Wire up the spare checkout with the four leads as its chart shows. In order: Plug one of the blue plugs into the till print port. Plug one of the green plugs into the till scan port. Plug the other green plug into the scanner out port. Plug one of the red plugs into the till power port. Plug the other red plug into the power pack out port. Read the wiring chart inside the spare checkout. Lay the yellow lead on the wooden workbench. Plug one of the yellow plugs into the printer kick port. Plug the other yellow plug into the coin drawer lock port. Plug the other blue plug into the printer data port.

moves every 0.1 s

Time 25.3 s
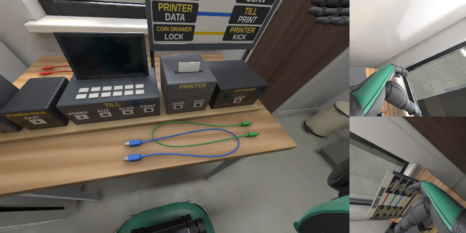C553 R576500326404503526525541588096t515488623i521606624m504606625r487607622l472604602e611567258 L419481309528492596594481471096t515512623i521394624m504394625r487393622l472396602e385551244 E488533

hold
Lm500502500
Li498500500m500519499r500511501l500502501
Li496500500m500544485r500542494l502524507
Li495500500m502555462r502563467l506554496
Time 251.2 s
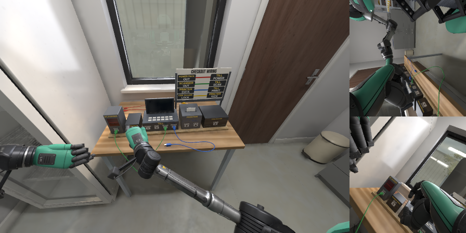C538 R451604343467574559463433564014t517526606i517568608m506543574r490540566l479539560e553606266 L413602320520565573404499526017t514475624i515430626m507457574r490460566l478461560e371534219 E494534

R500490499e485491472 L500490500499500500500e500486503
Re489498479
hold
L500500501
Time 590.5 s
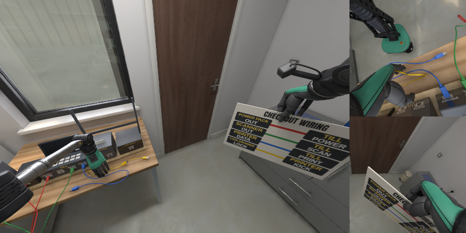C536 R593561332500600500542500591000t515541624i521554625m504553625r488552621l473552608e627541241 L382663352468585542449447568082t515476624i523380618m504376622r486380616l469388597e399576276 E500536

hold
hold
L501494499
L502488497
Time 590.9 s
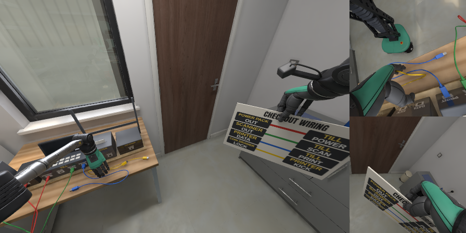C536 R593561332500600500542500591000t515541624i521554625m504553625r488552621l473552608e626541241 L382661352468585542449447568082t515476624i523380618m504376622r486380616l469388597e398576276 E500536

L502485496
Ri499477488r500499500 L502485496
L502485496
L502484496
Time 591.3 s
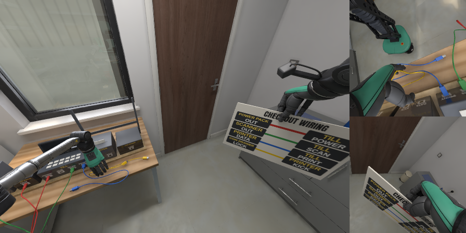C536 R593561332500600500542500591000t515542624i520554625m504553625r488553621l473552608e627541241 L383655350468585543449447568082t515476624i523380618m504376622r486380616l469388597e393574272 E500536

L502483495
L503481494
L503478492
L503476492
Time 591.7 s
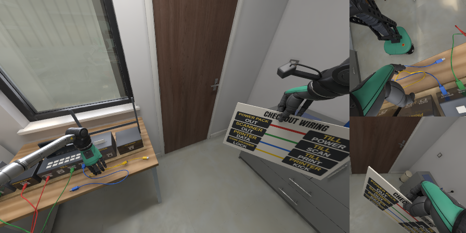C536 R593561332500600500542500591000t515542624i520554625m504553625r488552621l473552608e626541241 L384647348468585543449447568082t515476624i523380618m504376622r486380616l469388597e388571268 E500536

L503476492
L503478493
L502486495
L501494498
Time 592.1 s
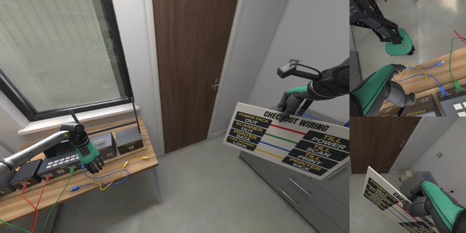C536 R593561332500600500542500591000t515542624i520554625m504553625r488552621l473552608e626541241 L385640345468585543449447568082t515476624i523380618m504376622r486380616l469388597e384567265 E500536

hold
hold
hold
R501491507 L503495494t500502500i498524508m500523503r502519505l503511507
R502482515 L506490487i498530508m500528503r502525505l504515509
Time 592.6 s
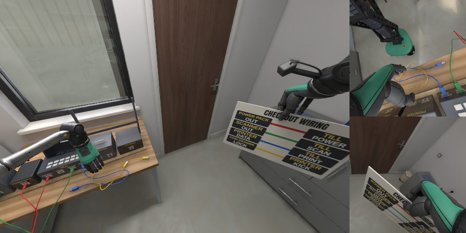C536 R593559334500600500542500591000t515542624i520554625m504553625r488552621l473552608e626543243 L386639344468585543449447568070t515477624i521393623m504390625r487390620l470394601e384567264 E500536

R503476521 L508487483i499526505m500524502r501521504l503514508
R503476521500501499500 L508488483t500502500i500515501m500511500r500514501
R502476521 L508488483i500512500m500510500r500513500l500508503
R502477521501501499500 L508487482t501500500i500512500m500512500r500512500l500511503
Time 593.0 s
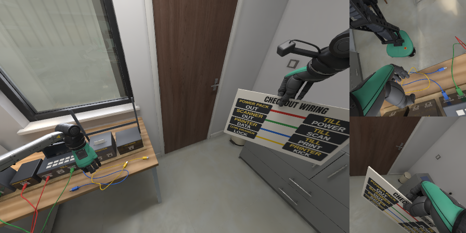C536 R594550342500600500543500590000t515542624i520554625m504553625r488552621l473552608e621550258 L389634337468585543449447568050t515479624i521418626m504410625r488413621l472408608e379563258 E500536

R503476520501500499500 L508487482t500499500i500511500m500512500r500512500l500510502
R503476520501500499500 L508486482i500511500m500512500r500512500l500511500
R503476520501500499500 L509487482i500505500m500512500r500512500l500511500
R503477521 L508488483t500499500i500505500m500511500r500505500l500511500
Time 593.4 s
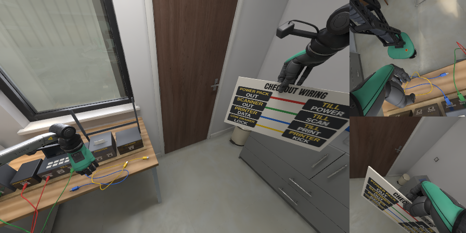C536 R596541350501600501543499591000t515542624i520554625m504553625r488553621l473552608e615549270 L393629330468585543449447568035t515478624i521429626m504426625r488427622l472423609e376558252 E500536

R503477520501500499500 L508488484t500498500i500502500m500505500r500505500l500505500
R502479517 L507489486t500501500m499500500l500504500
R501487510501501499500 L504493491t501494499i500504499m500501500r500502500
L501497496t500499500i501500500m500502500l500501500
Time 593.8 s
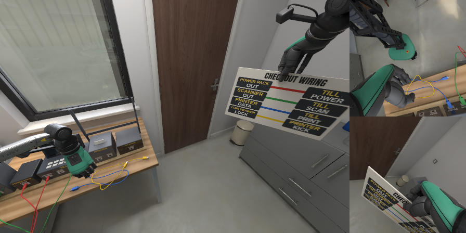C536 R597534356502600501543498590000t515542624i520554625m504553625r488553621l473552608e610544277 L395625325468585543449447568029t515475624i521432625m504429625r488430622l472428609e374553248 E500536

Lt500495499i500502499
Lt500502500i500498500
hold
R500499500
hold
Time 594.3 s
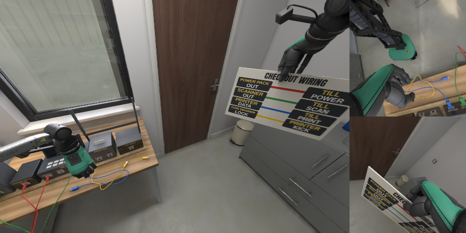C536 R597534356502600502543498590000t515542624i520554625m504553625r488553621l473552608e610544277 L395625325468585542449447568030t515476624i521431625m504430625r488430622l472428609e373553248 E500536

B502502505
B505504514
B508508525
B512511534
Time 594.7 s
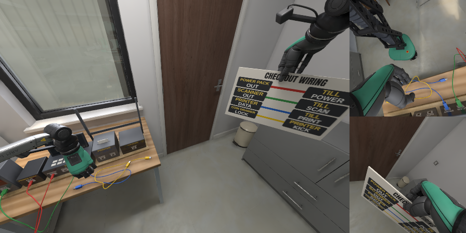C536 R597534356502600502543497590000t515542624i520554625m504553625r488553621l473552608e610544278 L395625325468585543449447568030t515476624i521431625m504430625r488430622l472428609e373553249 E500536

B515516544
B519518554
B521522562
B524524569
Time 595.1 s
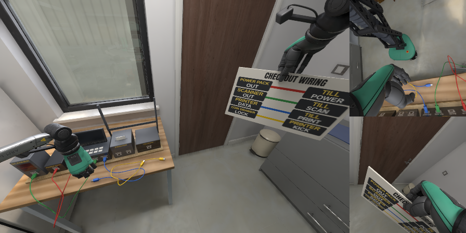C536 R597534356502600502543498590000t515542624i520554625m504553625r488553621l473552608e610544277 L395625325468585542449447568030t515476624i521431625m504430625r488430622l472428609e373553248 E500536

B525527575
B526528581
B527529585
B529530587
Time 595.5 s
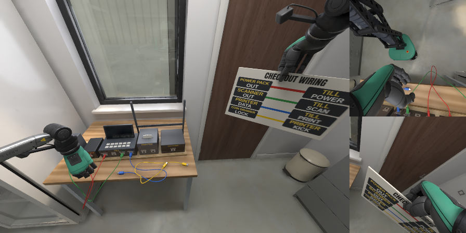C536 R597534356502600502543498590000t515542624i520554625m504553625r488553621l473552608e610544277 L395625325468585542449447568030t515476624i521431625m504430625r488430622l472428609e373553248 E500536

B529531588
B529531588
B528530587
B528529584
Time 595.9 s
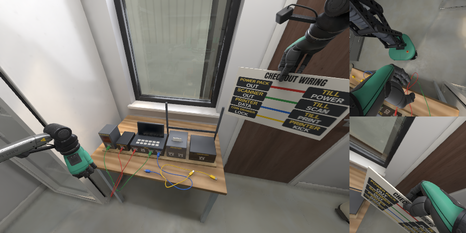C536 R597534356502600502543498590000t515542624i520554625m504553625r488553621l473552608e610544277 L395625325469585542449447568030t515476624i521431625m504430625r488430622l472428609e373553248 E500536

R500499498 B526528579
B525526573
B522523567
B520520560
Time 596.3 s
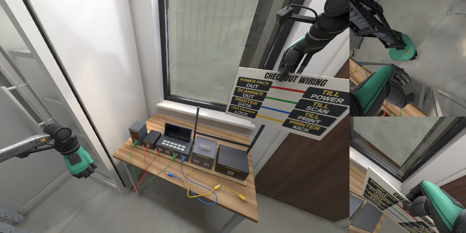C536 R597534356502600502543498590000t515542624i520554625m504553625r488553621l473552608e611544277 L395625325469585542449447568030t515476624i521431625m504430625r488430622l472428609e374553248 E500536

B517517551
B515514541
B511511531
B507507521
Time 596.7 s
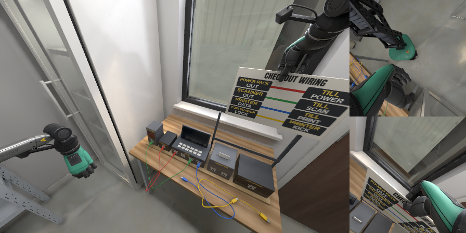C536 R597534356502600502543498590000t515542624i520554625m504553625r488553621l473552608e611544277 L395625325469585542449447568030t515476624i521431625m504430625r488430622l472428609e374553248 E500536

B503503511
hold
hold
hold
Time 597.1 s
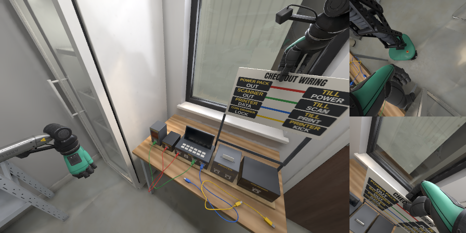C536 R597534356502600502543498590000t515542624i520554625m504553625r488553621l473552608e610544277 L395625325469585542449447568030t515476624i521431625m504430625r488430622l472428609e373553248 E500536

hold
hold
hold
hold
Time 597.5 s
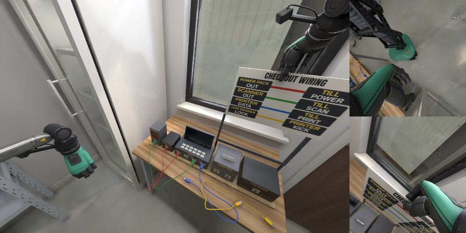C536 R597534356502600502543498590000t515542624i520554625m504553625r488553621l473552608e611544277 L395625325469585542449447568030t515476624i521431625m504430625r488430622l472428609e374553248 E500536

hold
Ri499478489r500498499
E486499
E459498
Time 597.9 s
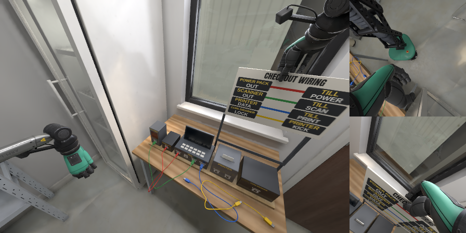C536 R596534357502600502543498590000t515541624i522554625m504553625r487553621l473552608e610544278 L394625324468585542449447568030t515476624i521431625m504430625r488430622l472428609e373553248 E500536

E425497
Rl501500500 E400496
E393496
E409497
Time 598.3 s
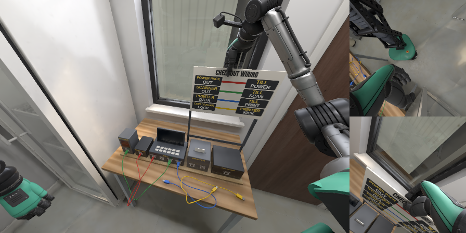C535 R548534381501600502511498599000t515541624i522554625m504553625r487553621l474553608e588545312 L369625285456585529429447547030t515476624i521431625m504430625r488430622l472428609e374553205 E480535

Rl499501500 E440498
hold
hold
hold
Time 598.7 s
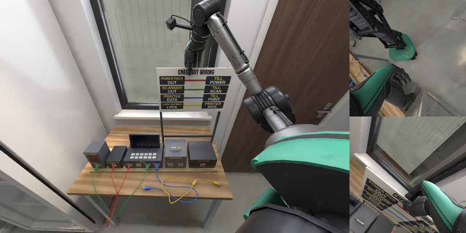C535 R516534388501600502490498599000t515541624i522554625m504553625r487553621l473554608e569545328 L360626257451585520421447532030t515476624i521431625m504430625r488430622l472428609e381554180 E469534

hold
hold
hold
R499502510500501500500
R498505519500503499500
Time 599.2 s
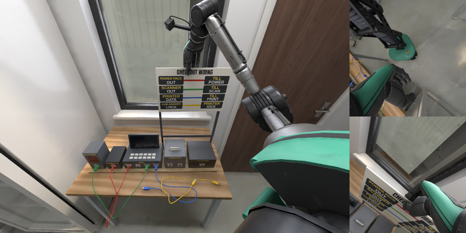C535 R515535391501600502491498600000t515541624i522554625m504553625r487553621l473554608e568545329 L360625256451585520421447531030t515476624i521431625m504430625r488430622l472428609e382554180 E468534

R497507523501503499500
R497507521501503499500
R499507517
R500506512
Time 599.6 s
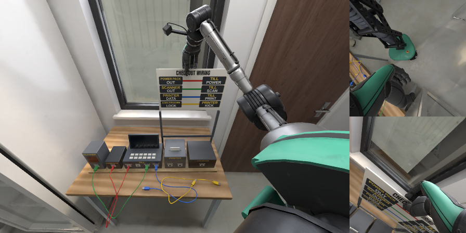C535 R515538398502600502494498600000t515541624i522554625m504553626r487553621l473554608e564544329 L360626256451585520421447531030t515476624i521431625m504430625r488430622l472428609e382554179 E468534

R501504506
hold
R500499500
hold
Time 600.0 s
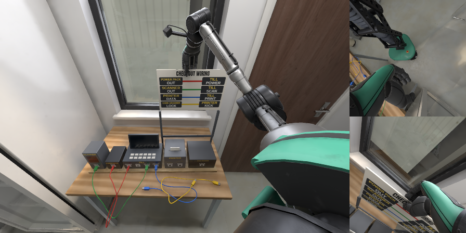C535 R515539400502600503494497600000t515541624i522554625m504553626r487553621l473554608e564545330 L360626256451585520421447531030t515476624i521431625m504430625r488430622l472428609e382554180 E468534

hold
Rt504532483i497477488m501491495r501497499
R500500500
R499503500
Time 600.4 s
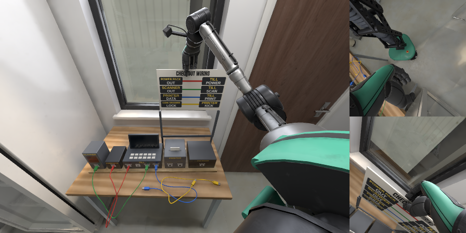C535 R515539400502600503494497600000t515542624i521554625m505553625r488553621l473554608e564545330 L360626256451585520421447531030t515476624i521431625m504430625r488430622l472428609e382554180 E468534

R498505501
R498504500
hold
hold
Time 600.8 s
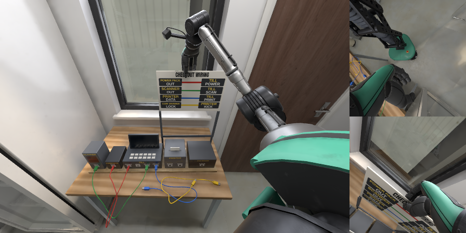C535 R514540400502600503494497600000t515542624i521554625m505553625r488553621l473554608e564545329 L360626256451585520421447531030t515476624i521431625m504430625r488430622l472428609e382554180 E468534

R500500500
hold
R500499500500499500500
R499498500500498500500
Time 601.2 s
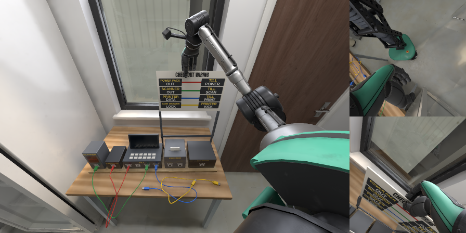C535 R514540400502600503493497600000t515542624i521554625m505553625r488553621l473554608e564545330 L360626256451585520421447531030t515476624i521431625m504430625r488430622l472428609e382554180 E468534

R498498500500498499500
hold
hold
hold
R501499499500499500500
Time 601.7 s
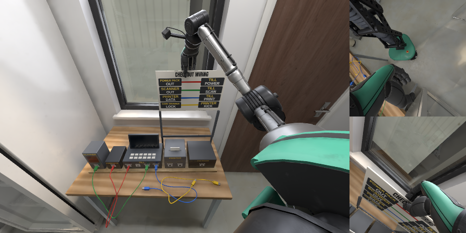C535 R513540400503600503492497600000t515542624i521554625m505553625r488553621l473554608e564545330 L360626256451585520421447531030t515476624i521431625m504430625r488430622l472428609e382554180 E468534

hold
R500500499
hold
R499501500
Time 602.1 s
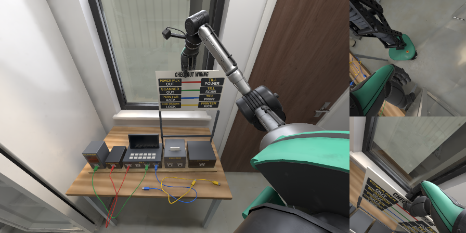C535 R513540400503600503491497600000t515542624i521554625m505553625r488553621l473554608e564545330 L360626256451585520421447531030t515476624i521431625m504430625r488430622l472428609e382554180 E468534

R500501500
R500502500
hold
R500501500t505532484i498478489r500497498
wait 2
